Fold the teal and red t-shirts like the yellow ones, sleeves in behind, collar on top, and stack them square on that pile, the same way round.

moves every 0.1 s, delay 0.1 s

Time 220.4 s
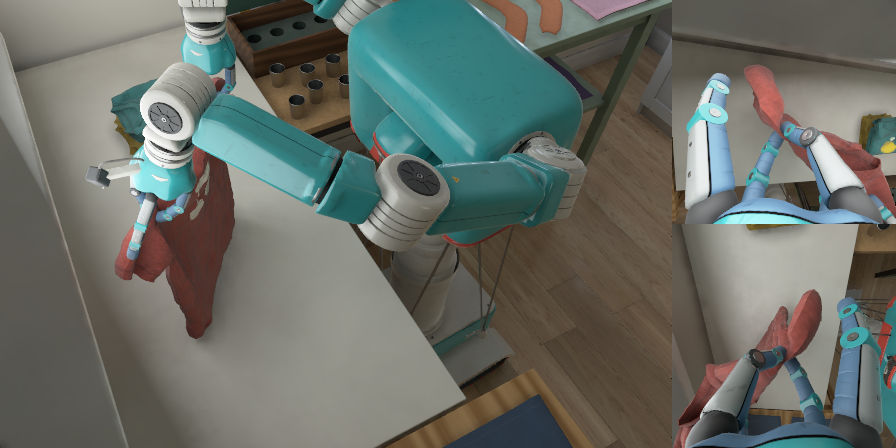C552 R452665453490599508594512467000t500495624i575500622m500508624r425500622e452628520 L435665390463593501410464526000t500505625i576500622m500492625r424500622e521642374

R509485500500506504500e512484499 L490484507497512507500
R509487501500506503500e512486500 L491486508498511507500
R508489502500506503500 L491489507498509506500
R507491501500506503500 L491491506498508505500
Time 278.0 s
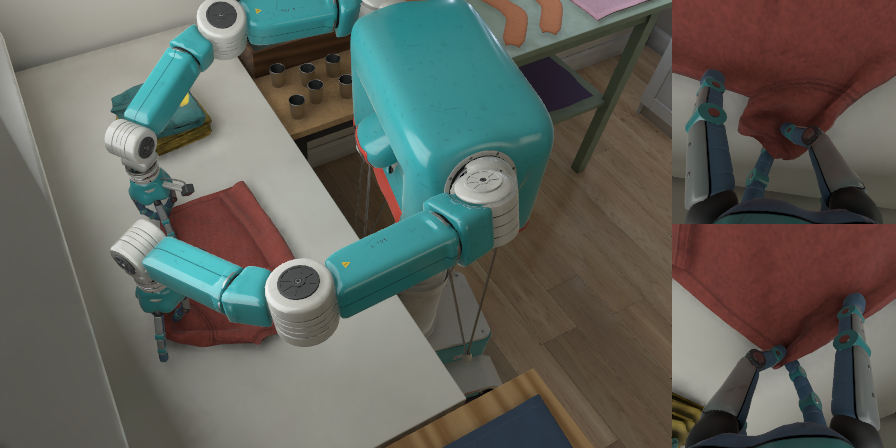C552 R412746453503600501410503456000t500494625i581500620m500508625r419500619e448674513 L427745393502600500600498496000t500504624i579500620m500491625r420500620e490679359

R503493501r505500502 L504489502500497503500r504500502
R502495500500500501500 L502493502i497500501
Li498500501
hold
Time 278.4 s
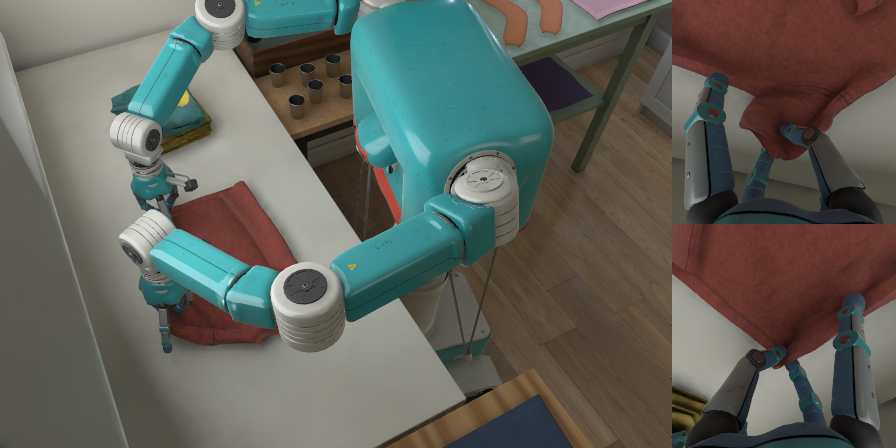C552 R413744453500600500410500456000t500494625i581500620m500508625r424500621e447672515 L428742393498600500600502500000t500504624i576500621m500491625r424500622e491677357

hold
R502497501499500501500 L504495501500498501500
R503496501498500503500 L506491502500497502500
R503495502498500504500 L507489503499496503500
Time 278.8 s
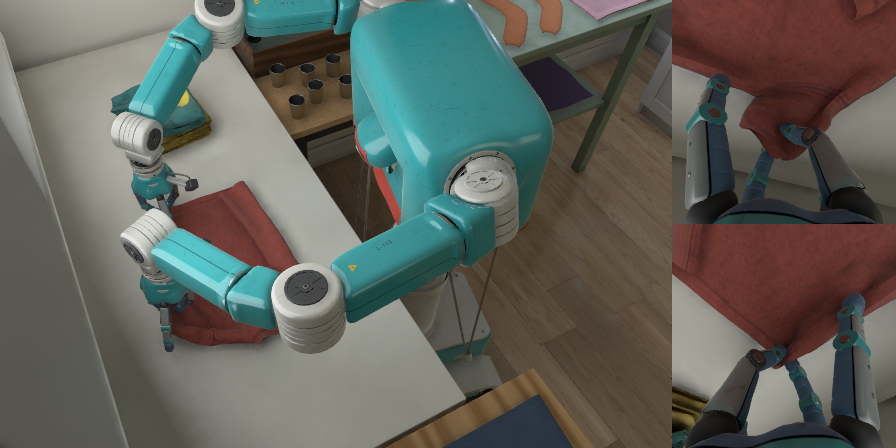C552 R413744454498600499410498456000t500494625i581500620m500508625r424500621e447671517 L430740394497600500600503502000t500504624i575500622m500491625r424500622e492676355

R504496502498500503500 L509489504499494503500
R503496502498500504500 L510489505500493503500
R504496502498500505500 L510488506500493504500
R505496502498500505500 L511489506499493504500
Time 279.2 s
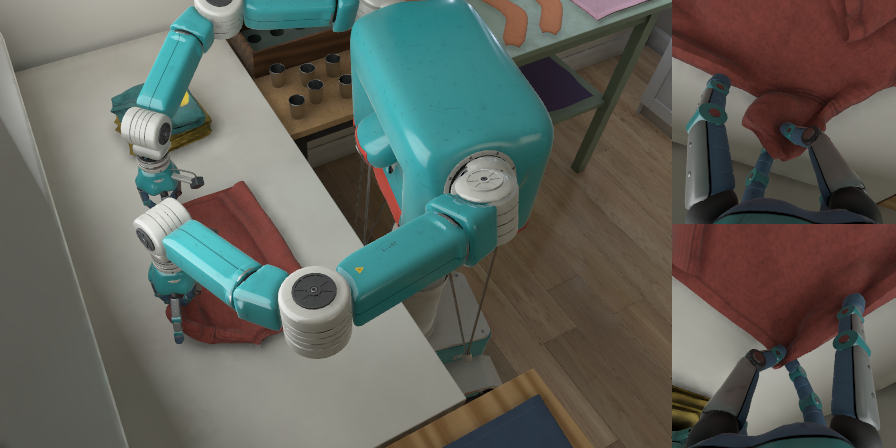C552 R415743454492600496410491457000t500494625i581500620m500508625r424500621e447668521 L433736396492600498599509512000t500504624i575500622m500491625r424500622e495673352

R505496502497500504500 L513491507499493504500
R505497503497500505500 L515494507499492504500
R506498503498500505500e501489507 L516496508499491505500
R507498503498500505500e501489506 L518498509498490506500
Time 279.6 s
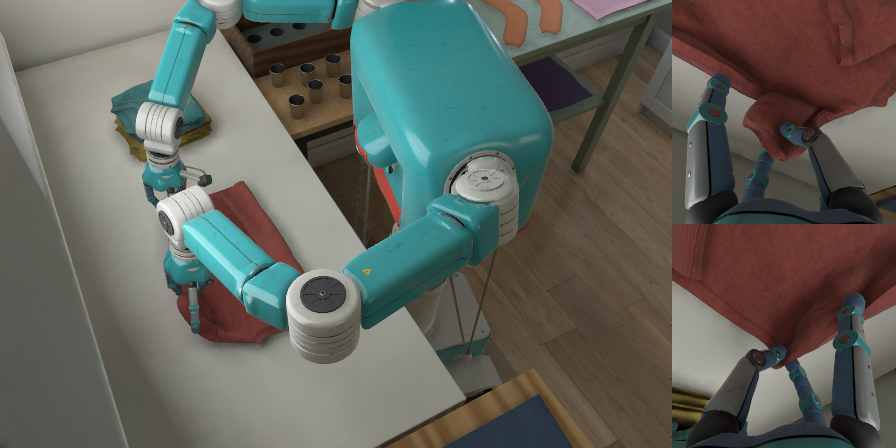C552 R416742455485599493411483457000t500494624i581500620m500508625r424500621e447664525 L439733398485599495596516524000t500504623i575500622m500491625r424500622e497671349

R507499503497500506500e500493507 L519500510498489506500
R507500504497500506500 L520501511498489506500
R507501504497500505500 L522502511497489506500
R508501503497500505500 L522503511497488506500
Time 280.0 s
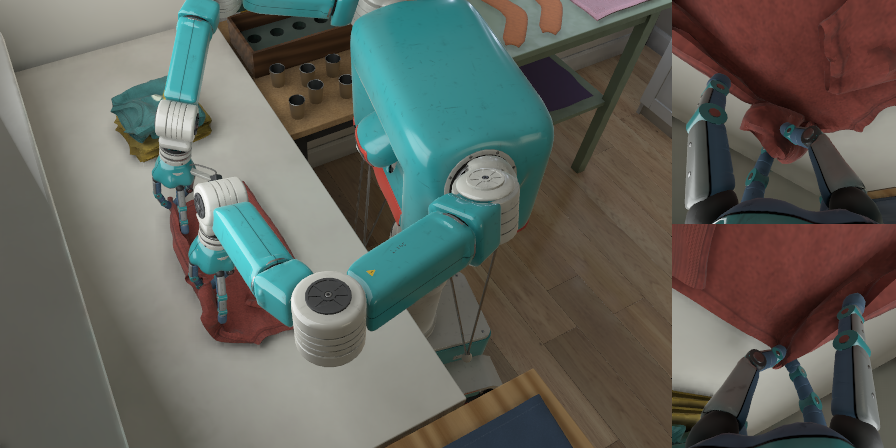C552 R419743457476597489413474458000t500494624i581500620m500508625r424500621e447661528 L448734403477597489589526538000t500504623i575500622m500491625r424500622e498670348

R507501503497500505500 L520503511498488506500
R506501503497500505500 L517503510498490506500
R506501503498500505500 L516504509497491505500
R506501503498500505500 L515506509497492504500
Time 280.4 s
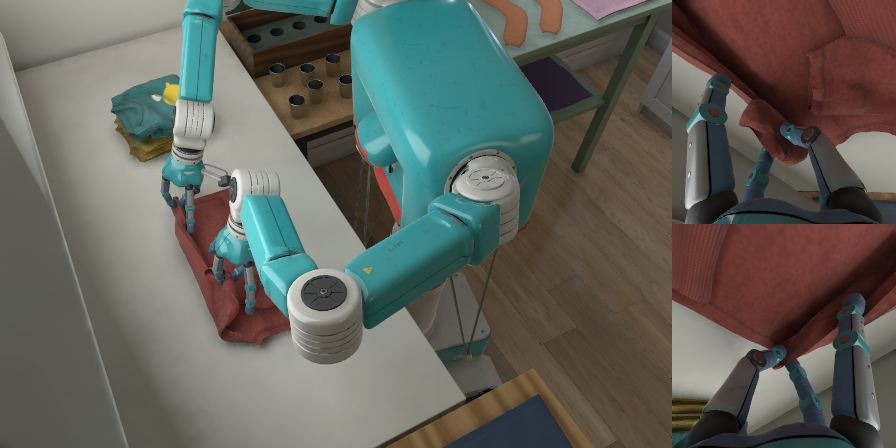C552 R422744458469594485416466459000t500494624i581500620m500508625r424500621e447660531 L456736407471594481579535551000t500504623i575500622m500491625r424500622e496671350

R505502502498500504500 L513507507497493504500
R504503502498500504500 L512507506497494503500t500475481
R504503502498500504500 L511507506497494503500
R504502501498500503500 L510507506498494503500e493504509
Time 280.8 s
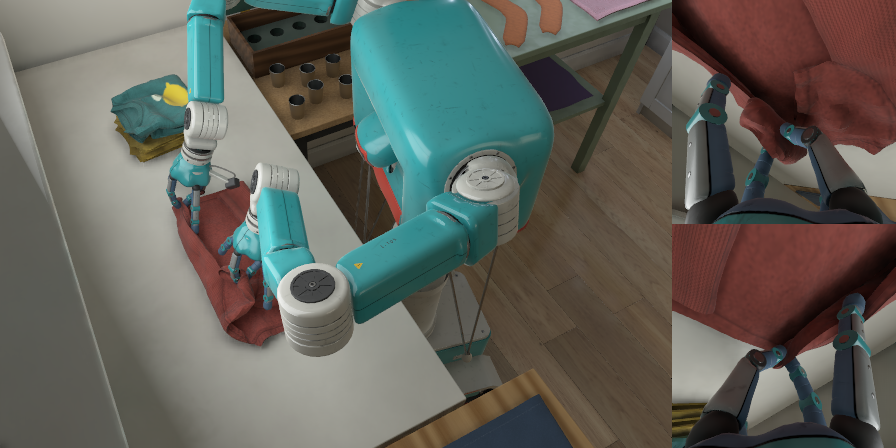C552 R423745458463591482418459460000t500495624i581500620m500508625r424500621e447661532 L461740409468591474571541556000t500503623i575500622m500491625r424500622e493673354

R504502501498500503500 L509507505498495503500
R503502501 L507506504498496503500
R502501501499500502500 L505505503498496502500
R502500501e500499500 L504502502499498501500
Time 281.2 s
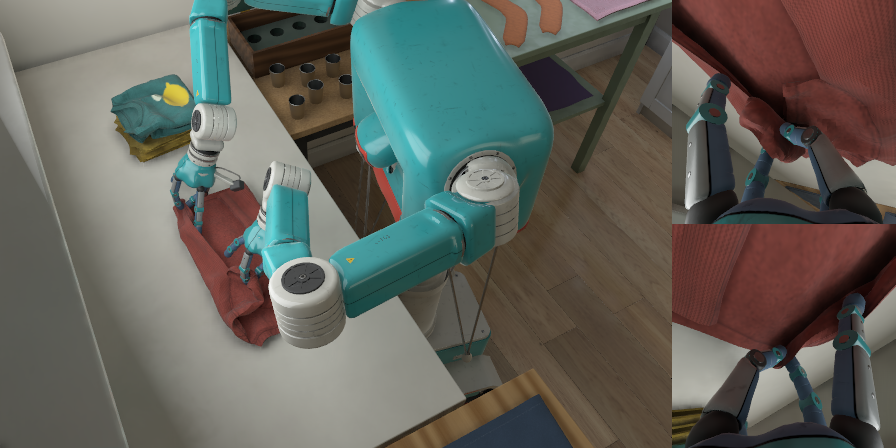C552 R424746459460589480420455461000t500495624i581500620m500508625r424500621e447662533 L464743411466589469566546560000t500503623i575500622m500491625r424500622e491676358

Re501496498 L502500501
L501499500
hold
hold
